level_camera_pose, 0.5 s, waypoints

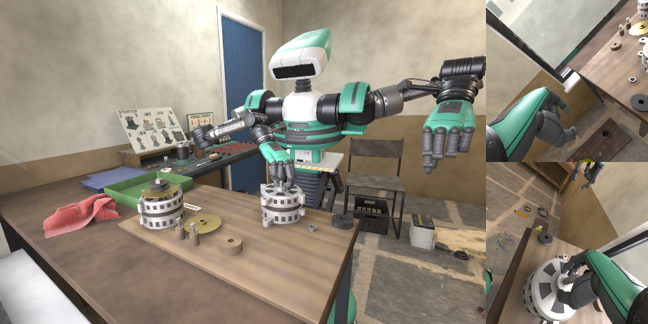R 109 255 674, -1 100 -3, 56 -2 -83, 29, tips 15 22 124, 24 67 125, 6 67 126, -10 40 66, -22 39 60. L 398 151 477, 1 100 0, 73 0 69, 19, tips 15 -23 124, 15 -71 125, 6 -44 74, -10 -40 66, -21 -39 60. Base. Camera 371, -1 25 97, 100 5 0
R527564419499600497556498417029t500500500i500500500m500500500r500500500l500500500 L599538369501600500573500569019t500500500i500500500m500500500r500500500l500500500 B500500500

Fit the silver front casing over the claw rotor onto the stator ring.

R527564419499600497556498417013t501519496i499491498m500491497r500500495l501501495 Lr500500499
